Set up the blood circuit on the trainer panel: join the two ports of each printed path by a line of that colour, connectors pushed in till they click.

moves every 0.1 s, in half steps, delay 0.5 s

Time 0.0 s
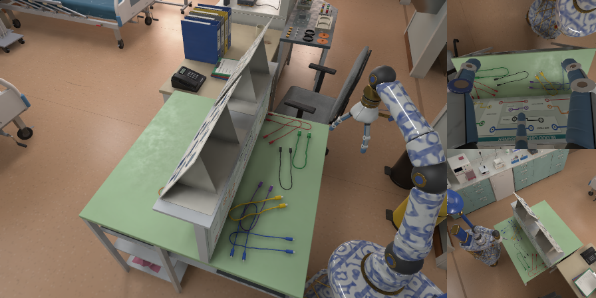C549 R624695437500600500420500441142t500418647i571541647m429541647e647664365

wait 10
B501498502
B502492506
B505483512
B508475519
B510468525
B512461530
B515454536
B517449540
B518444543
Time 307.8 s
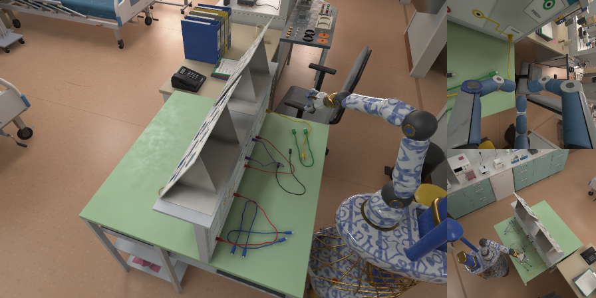C549 R608735527475566571571462560023t500481633i517510633m483509633e657663415

R490598508494524499500
R492594509496522500500
R495588513495520501500
R495578513495514501500
R498560515497508501500
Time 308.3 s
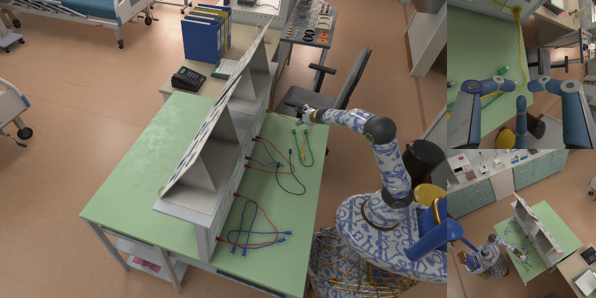C549 R606763530493571571582465544023t500481633i517510633m483509633e631674420

R501540514500504500500
R500520507
R501504503
hold
hold
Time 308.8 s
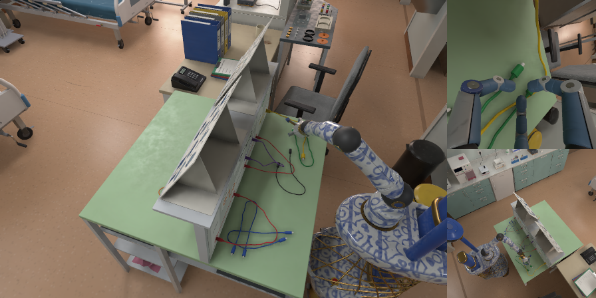C549 R605788533507574567590466529023t500481633i517510633m483509633e612693427

hold
hold
R499502502
R497504505
R498504508
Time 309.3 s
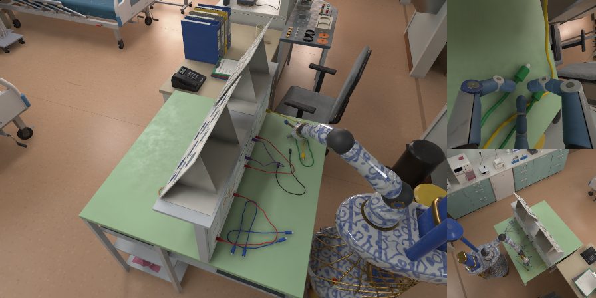C549 R605794535508574567590466527023t500481633i517510633m483509633e610697429

R498504508
R496506507
R496506507
R497506505
R498508503
R499508502
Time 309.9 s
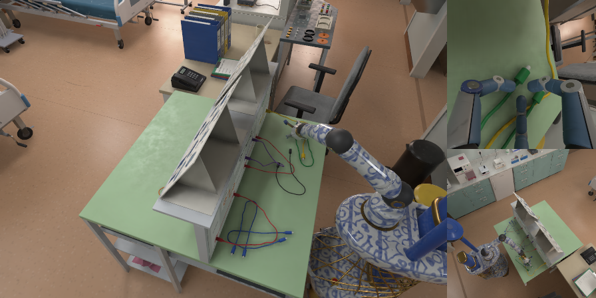C549 R604795536508574567590466527023t500481633i517510633m483509633e610698430

R500506500
R500504500
R500504500
R500504500
R500506500
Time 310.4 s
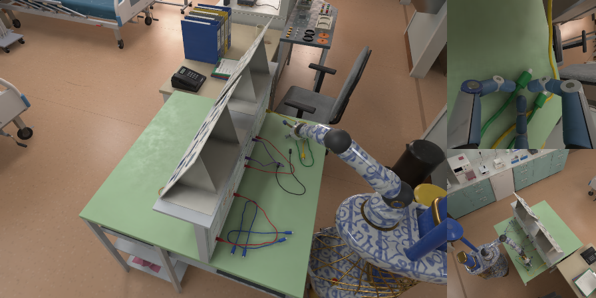C549 R603797537508574566590466527023t500481633i517510633m483509633e609700432

R500506500
R500504500
R502506501
R500500500
hold
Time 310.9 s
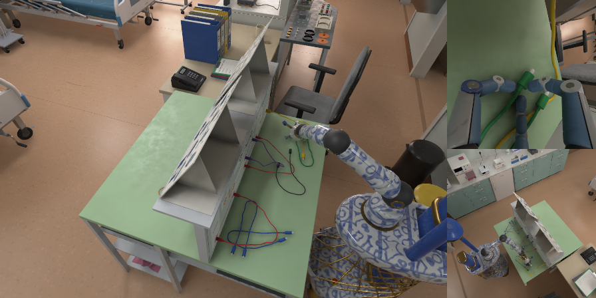C549 R603798537508574567590466527023t500481633i517510633m483509633e609701432

hold
hold
hold
hold
R502502501t500503500i498499500m502499500
R502504501t500506500i496498500m504498500
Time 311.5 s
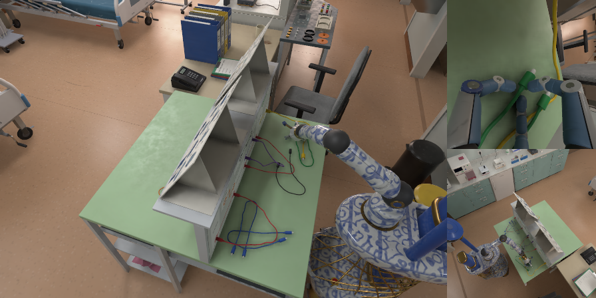C549 R603799537508574566590467527022t500481633i517510633m483510633e608702433

hold
R500506500t500505500i499500500m504497500
Rt500504500m504497500
Rt500504500m504497500
Rt500504500i499500500m504497500
Rt500505500i499500500m505497500
Rt500505500m501499500
Rt500502498i496498498m503497497
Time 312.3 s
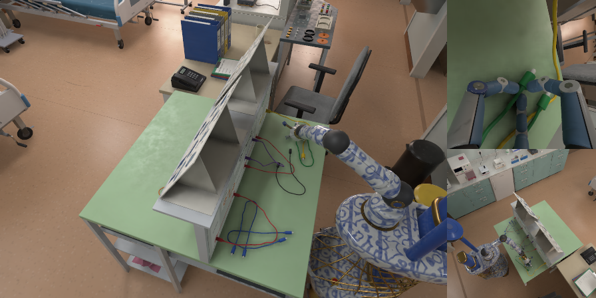C549 R603799537508574567590466527014t500488633i516509633m488507633e608702433

R502498501t500504496i493496497m506495495
R502492501t500504496
R500486500
R500480500
R500476500
R500476500t500503498i501500501m504496497
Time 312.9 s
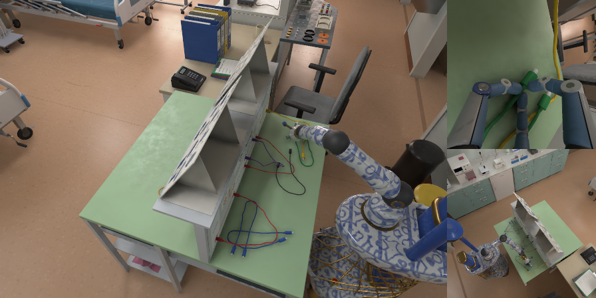C549 R603799537508574567590466527011t500491634i517510633m490507634e608702433

R500484500
hold
hold
hold
R500494500t500505497i499500499m506495496
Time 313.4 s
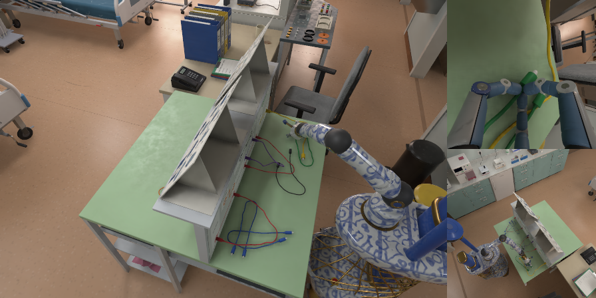C549 R604795537508574567590466527006t500491633i511506630m490507633e610699432

R500486500
R500476500i498499499m507495496
R500470500m506495496
R500466500
R502466501
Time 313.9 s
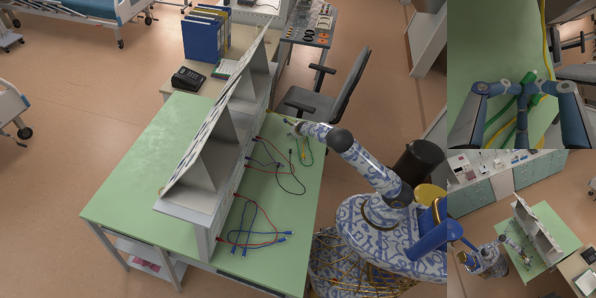C549 R603793537508574567590466527006t500491633i511506631m490507633e610698431

R500472500
R500478500
R500488500
hold
hold
